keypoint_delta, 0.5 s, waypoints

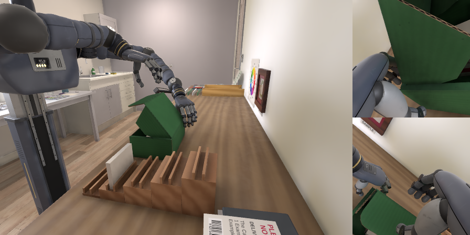R -105 81 700, 23 97 -3, 96 -23 -14, 56, tips 15 11 124, 21 82 125, 4 82 125, -13 82 121, -27 85 109. L 26 273 736, 9 95 -30, -30 31 90, 56, tips 15 -11 124, 21 -82 125, 4 -82 125, -12 -82 122, -28 -85 109. Camera 327, -1 31 95, 100 2 0

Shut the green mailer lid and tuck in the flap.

R507546502498502500506499500t500501500i500500500m500499500r500500500l500500500 L497500506498502504503500497t500500501i500499500m500500500r500500500
